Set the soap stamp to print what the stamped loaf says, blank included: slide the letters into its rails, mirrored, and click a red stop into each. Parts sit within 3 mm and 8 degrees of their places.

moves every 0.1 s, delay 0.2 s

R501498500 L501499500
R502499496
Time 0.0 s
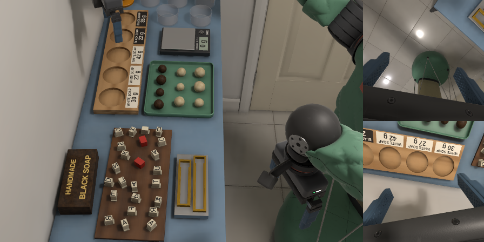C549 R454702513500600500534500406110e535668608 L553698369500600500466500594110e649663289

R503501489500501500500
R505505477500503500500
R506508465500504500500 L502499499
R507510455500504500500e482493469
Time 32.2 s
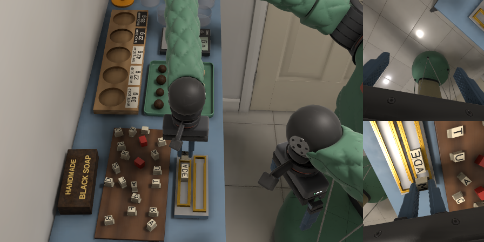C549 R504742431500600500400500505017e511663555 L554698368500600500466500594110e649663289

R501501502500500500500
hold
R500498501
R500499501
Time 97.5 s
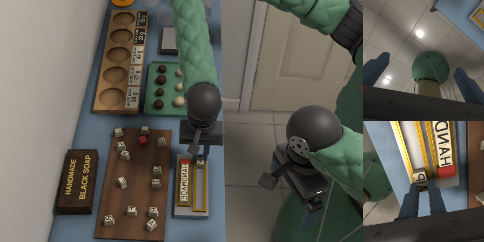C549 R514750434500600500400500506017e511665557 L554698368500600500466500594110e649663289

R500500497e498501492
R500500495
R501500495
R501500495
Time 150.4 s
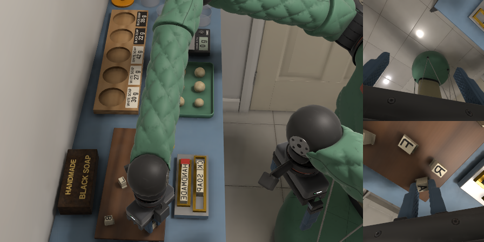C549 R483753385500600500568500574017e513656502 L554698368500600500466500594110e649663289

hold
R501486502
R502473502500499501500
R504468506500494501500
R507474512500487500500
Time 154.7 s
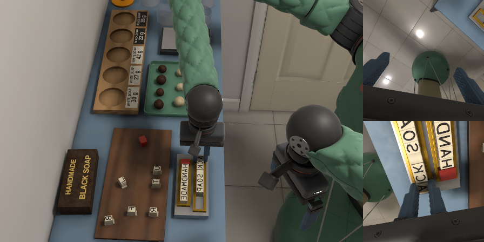C549 R514751433500600500400500505017e510666556 L554698368500600500466500594110e649663289

R501500495
R500500495
R500500495
R500500496500500500511
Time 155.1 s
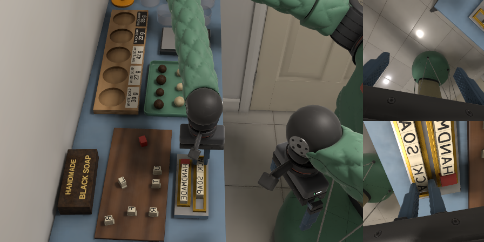C549 R514751431500600500400500505017e510666553 L554698368500600500466500594110e649663289

hold
hold
hold
hold
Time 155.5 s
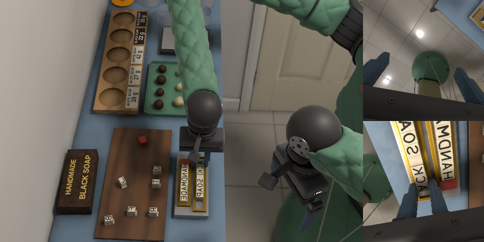C549 R514751429500600500400500505028e509666552 L553698368500600500466500594110e649663289

hold
hold
R501488501
R500479501500501500500
R495481500500504500500
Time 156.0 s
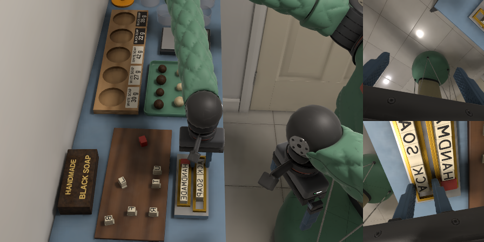C549 R514749429500600500400500505028e509666552 L553698368500600500466500594110e649663289

R488489498500507500500
R477495495500512500500e498500491
R468498492499518500500e498500488
R461498490499523500500
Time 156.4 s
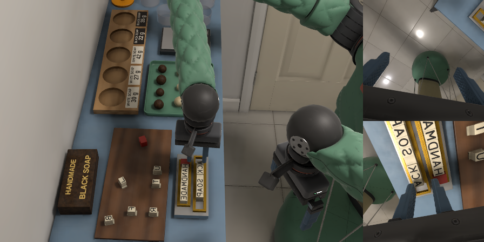C549 R509744428500600500401500516028e510664552 L554698368500600500466500594110e649663289

R458499490500525500500
R455498490500525501500
R456499490500525501500
R455498489500526501500e496504476
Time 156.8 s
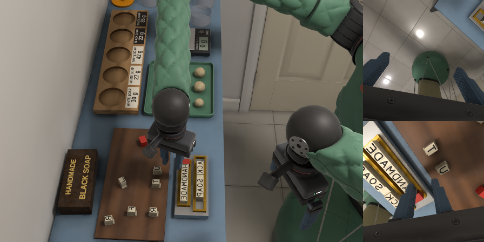C549 R491744424501600500413500549028e509664547 L553698368500600500466500594110e649663289

R456499489500526500500e496504474
R459498490500524501500
R465500492500520501500
R473506494499515501500
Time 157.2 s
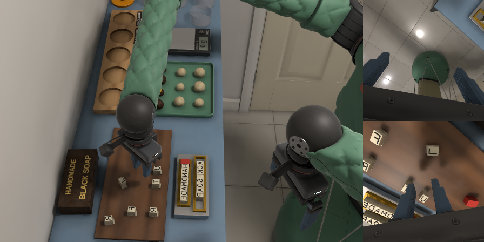C549 R472744419501600500436500577028e508664539 L553698368500600500466500594110e649663289

R484511497499510501500
R492509499
hold
R501499501500500500500
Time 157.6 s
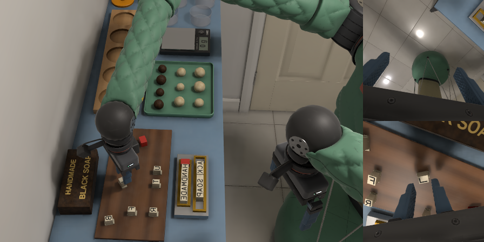C549 R463748417500600500450500586028e507667535 L553698368500600500466500594110e649663289

hold
R501499502
R501504502500501500500
R502509502
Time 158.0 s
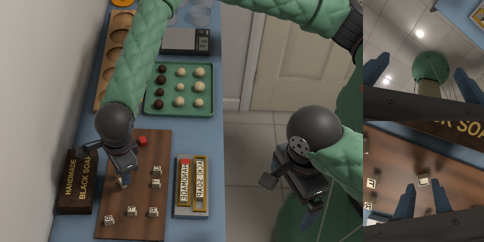C549 R463748417500600500450500587028e507667535 L554698368500600500466500594110e649663289

R502510501
R501508501
R501504501
hold
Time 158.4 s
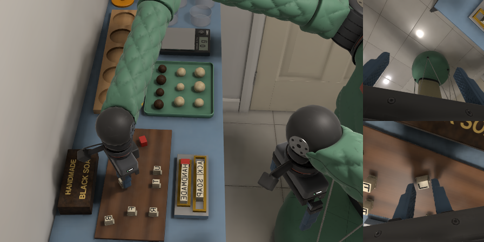C549 R464752417500600500451500587028e506669534 L553698368500600500466500594110e649663289

hold
R500498501500500500472
R500499501
R501499501
hold
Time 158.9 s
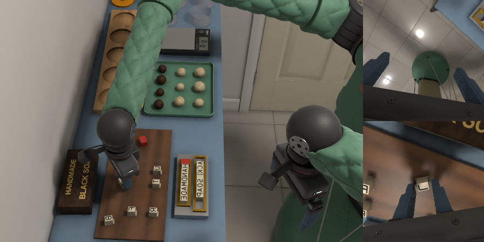C549 R464753417500600500451500587026e506669534 L554698368500600500466500594110e649663289

hold
hold
R500486501
R501474502e503492496
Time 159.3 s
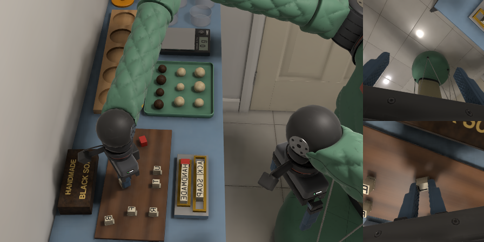C549 R464753417500600500451500587017e506669534 L554698368500600500466500594110e649663289

R507470504500497500500
R514474506500493500500
R523482509500487500500
R532491513500482500500
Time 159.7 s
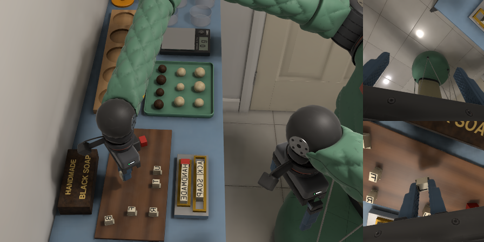C549 R466742418500600500447500585017e508664537 L554698368500600500466500594110e649663289

R540497516500477500500
R543498517500475500500e501501518
R545498517500474499500e501502517
R546498517500475499500e501503516
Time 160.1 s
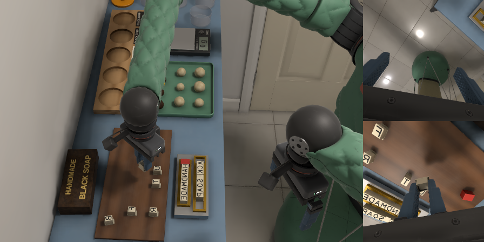C549 R482741424499600500423499564017e510662546 L553698368500600500466500594110e649663289

R546499518500475499500e501504515
R545499517500474499500e501504514
R542499516500476499500e500506512
R537500515500479500500e500505509
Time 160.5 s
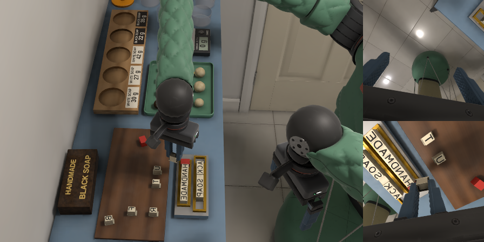C549 R501740430500600500405500530017e511662554 L554698368500600500466500594110e649663289

R527501511500485500500
R518504507500490499500
R509507504500495499500
R503509502
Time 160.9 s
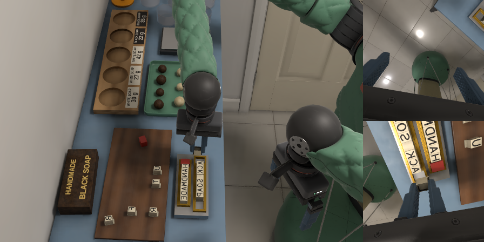C549 R514741434500600500400500507017e512662559 L554698368500600500466500594110e649663289

R501506501
hold
hold
hold
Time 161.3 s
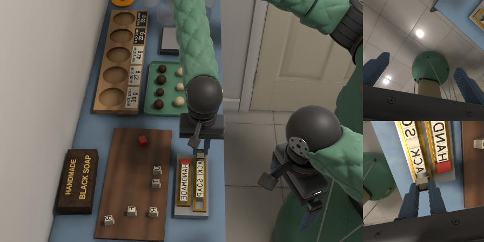C549 R514744434500600500400500506017e511664559 L553698368500600500466500594110e649663289

hold
R500500501
R501503502
R501504502
R501504501
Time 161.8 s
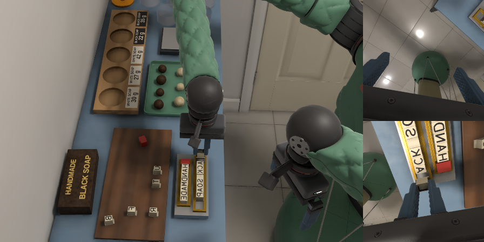C549 R514744434500600500400500506017e511664559 L554698368500600500466500594110e649663289

R500504501
R500505501
R501505502
R501505501
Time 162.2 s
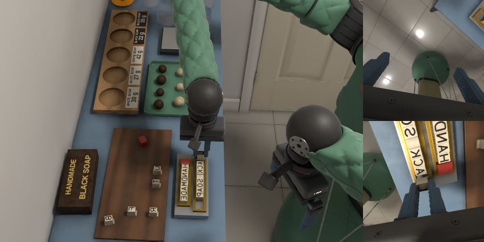C549 R514747434500600500400500506017e511665558 L554698368500600500466500594110e649663289

R501504501
R501504501
R501504501
R500503500
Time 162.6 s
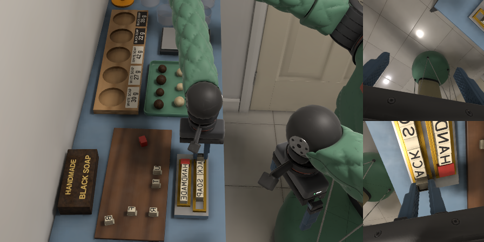C549 R514749434500600500400500506017e510667558 L554698368500600500466500594110e649663289

R500501499
R500500497
R501500495
R501500494e498500489
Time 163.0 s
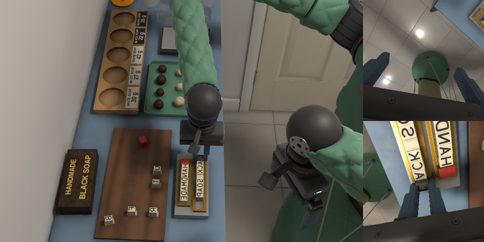C549 R514750434500600500400500506017e510667557 L554698368500600500466500594110e649663289

R500500495
R500500495
R500500495
R501500495500500500511
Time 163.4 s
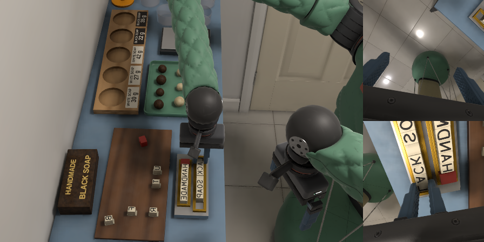C549 R514750432500600500400500506017e510666555 L554698368500600500466500594110e649663289

hold
hold
hold
hold
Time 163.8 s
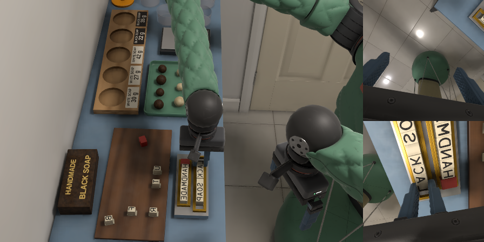C549 R514751430500600500400500506028e509666552 L553698368500600500466500594110e649663289

hold
R500488501
R499480501
R495481497
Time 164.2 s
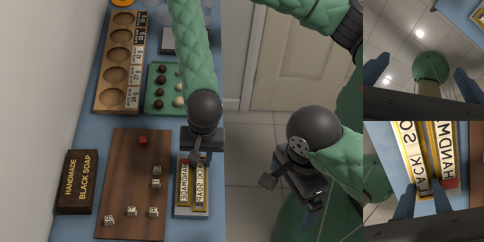C549 R514749430500600500400500506028e510666553 L553698368500600500466500594110e649663289

R489489493500498500500
R479495485500497500500
R470498479500496500500e494507476
R463499474500496500500e494507470
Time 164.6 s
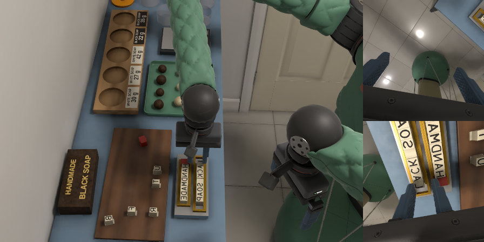C549 R509744426500600500400500503028e509665550 L554698368500600500466500594110e649663289

R459498471500495500500e493510467
R458498471499495501500e493513465
R457499471499495501500e494513464
R457499470500495501500
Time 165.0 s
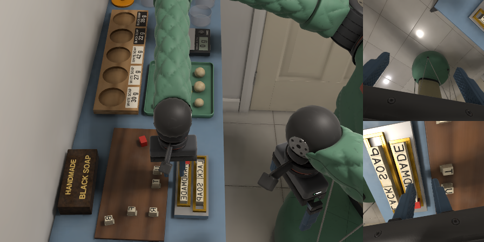C549 R492744414501600500400501496028e507667538 L553698368500600500466500594110e649663289

R458498470500495501500
R458498470499495501500
R458498471499495501500
R461499473499495501500
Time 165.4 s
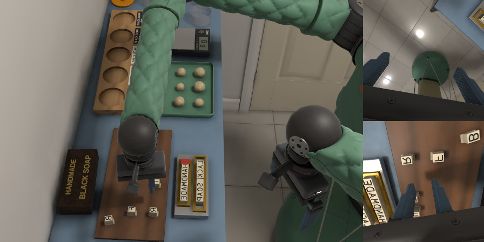C549 R473744402501600500401501489028e505672524 L553698368500600500466500594110e649663289

R466500477500496501500
R474506483500497501500e501516465
R484511489499498501500e500514472
R493508495
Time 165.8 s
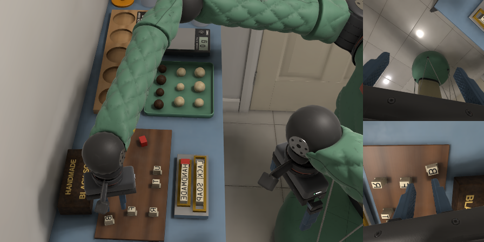C549 R458746392501600501401501483028e505677509 L553698368500600500466500594110e649663289

hold
hold
hold
hold
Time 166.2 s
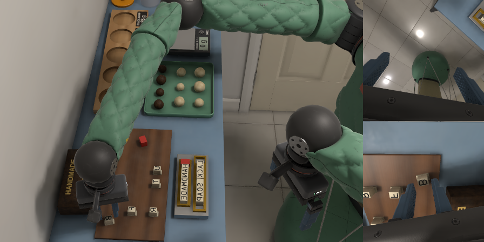C549 R456748390500600500402500482028e505678508 L554698368500600500466500594110e649663289

hold
R500504502500499500500
R500509502
R501511502500499500500
R501509501
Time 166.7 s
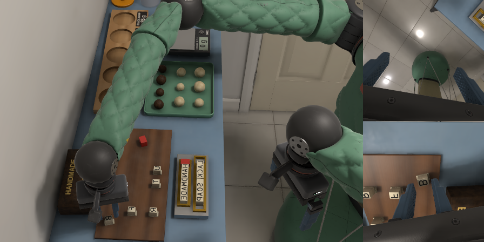C549 R456749390500600500402500482028e504679507 L554698368500600500466500594110e649663289

hold
hold
R501498501500500500472
hold
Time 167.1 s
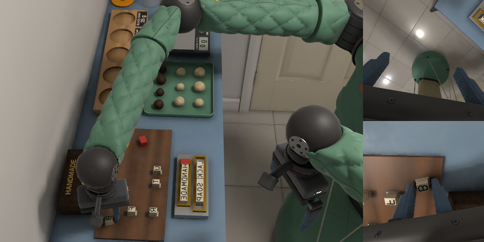C549 R456753390500600500402500481028e504681507 L553698368500600500466500594110e649663289

hold
hold
hold
hold
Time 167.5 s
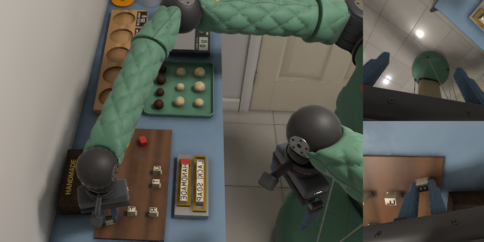C549 R456753390500600500402500481017e504681507 L553698368500600500466500594110e649663289

hold
hold
R501497501
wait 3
R501486502
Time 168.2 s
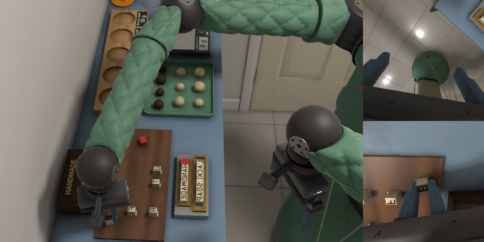C549 R456753390500600500402500481017e504681507 L554698368500600500466500594110e649663289

R502474502
R506469506
R512475511500501500500
R522482519500503500500
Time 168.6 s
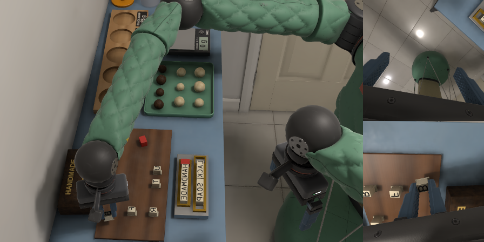C549 R457746390500600500402500481017e505678508 L553698368500600500466500594110e649663289

R531490525500504500500
R538495532500505500500e499492531
R542497535500505499500e500492533
R544498535500505499500e501494533
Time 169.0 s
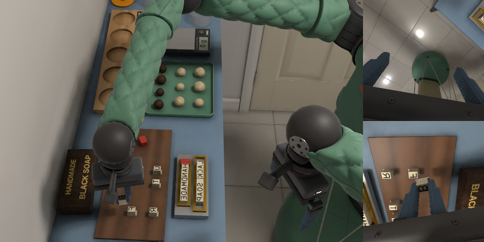C549 R469740400499600500401499486017e505671522 L553698368500600500466500594110e649663289

R545499535500506499500e502494533
R544499535500506499500
R544499536501505499500
R544499536501505499500
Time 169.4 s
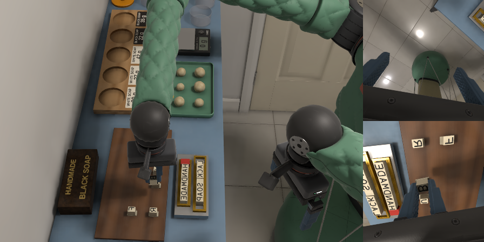C549 R488740414499600500400499494017e507666539 L554698368500600500466500594110e649663289

R544499535500506499500e505496529
R541499533500505499500e505496526
R536499529500504499500e505497522
R527501522500503500500e503500515
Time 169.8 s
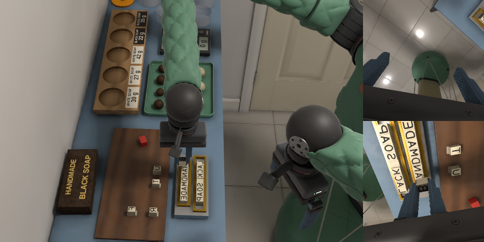C549 R504740426500600500400500501017e510664550 L554698368500600500466500594110e649663289

R518505515501502500500e500505507
R508508508e497508501
R502509503500501499500e496509497
R501505501
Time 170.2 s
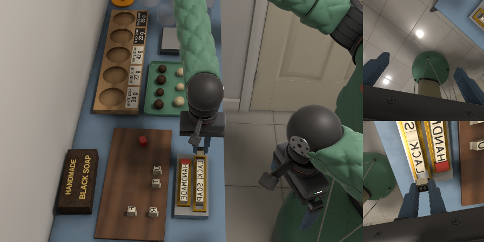C549 R514742434500600500400500505017e512663558 L554698368500600500466500594110e649663289

hold
hold
hold
R501499501
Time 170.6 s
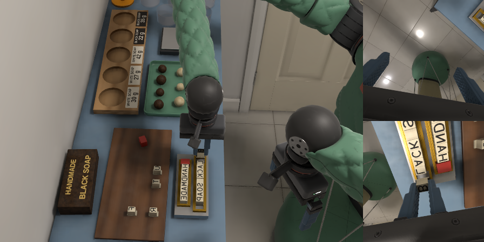C549 R514744434500600500400500506017e512664558 L553698368500600500466500594110e649663289

R500502501
R500504501
R500505501
R501504501
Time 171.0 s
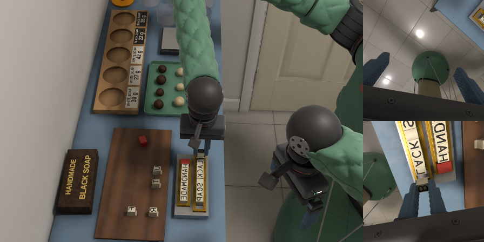C549 R514745434500600500400500506017e511664558 L554698368500600500466500594110e649663289

R501504501
R501504501
R501505501
R500505502
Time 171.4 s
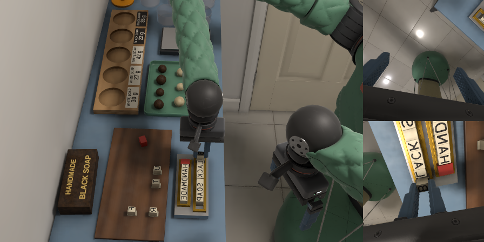C549 R514747434500600500400500506017e511665558 L554698368500600500466500594110e649663289

R500505502
R501504501
R501503500
R501502499
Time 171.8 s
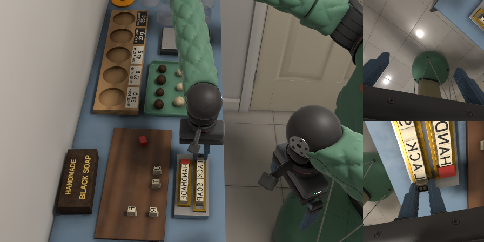C549 R514750434500600500400500506017e510666558 L554698368500600500466500594110e649663289

R501501498
R501499497
R501499496
R501499495
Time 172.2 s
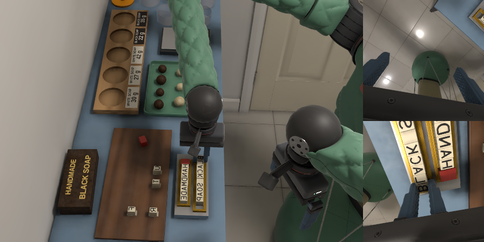C549 R514751433500600500400500506017e510667556 L554698368500600500466500594110e649663289

R501499494
R501499494
R501499495
hold
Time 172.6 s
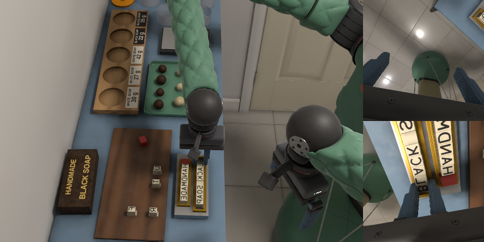C549 R514751430500600500400500506017e509667553 L554698368500600500466500594110e649663289

R501499500499500500511
hold
hold
R500498501500500500500
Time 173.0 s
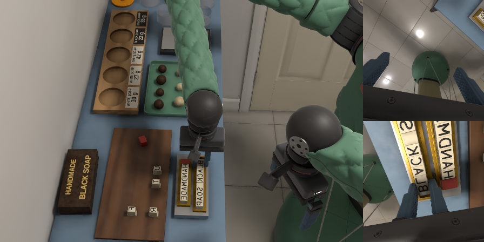C549 R514751430500600500400500506028e509667553 L554698368500600500466500594110e649663289

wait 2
R501488501e501495497
R500479502500501500506
R495480504500504500500
R488490508500510500500
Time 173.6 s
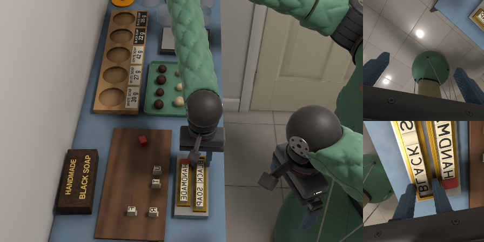C549 R514748429500600500400500506028e510664553 L553698368500600500466500594110e649663289

R478495513500519500500
R469498518500526500500
R461498522500533500500e503501515
R458499524500536500500e504500514
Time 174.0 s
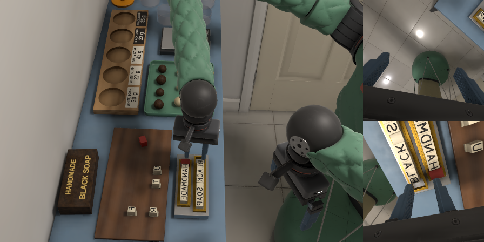C549 R509744432500600500402500520034e511664556 L554698368500600500466500594110e649663289

R457498524500537501500e503501513
R458499524500537501500e502503511
R460498522500534500500e501503508
R465500520500530500500e500504505
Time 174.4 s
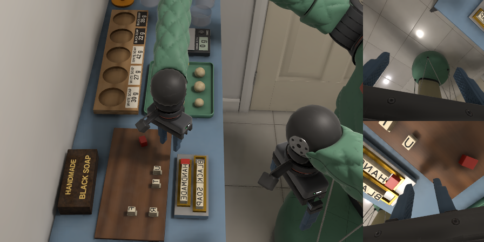C549 R489744443500600500430500571034e514663566 L554698368500600500466500594110e649663289

R474505515500523501500
R484510510500514501500
R493508505500506500500
R498504502500502500500
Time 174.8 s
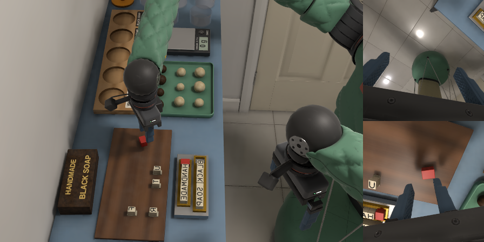C549 R476746451500600500463500593034e515664569 L553698368500600500466500594110e649663289

hold
hold
hold
R500503501500499500500
